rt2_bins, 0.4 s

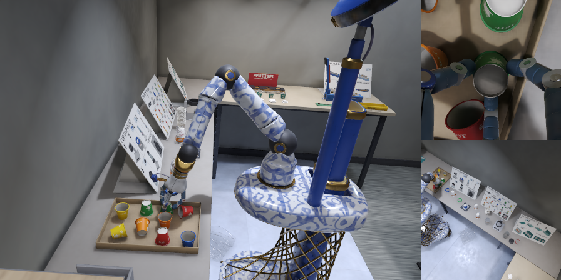R 503 112 42, 30 8 -95, -25 -96 -15, 40, tips 0 -28 147, 24 14 147, -24 14 147. Base. Camera 359 1110 877, -1 -89 -46, -100 -3 7

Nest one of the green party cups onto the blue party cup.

0 127 127 130 128 128 128 210 128 129 128 126 127 127 130 126 128 128 128 128
